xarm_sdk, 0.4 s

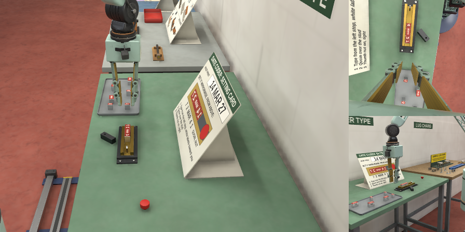R 583 -443 101, -2 0 -100, 6 100 0, 36. Camera -664 -506 758, 86 -8 -51, -8 -100 2
arm.set_servo_cartesian([582.5, -442.9, 101.2, -179.9, -1.1, 176.7])
arm.set_gripper_position(174)

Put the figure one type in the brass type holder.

arm.set_servo_cartesian([657.7, -440.4, 78.6, -179.9, 0.0, 174.9])
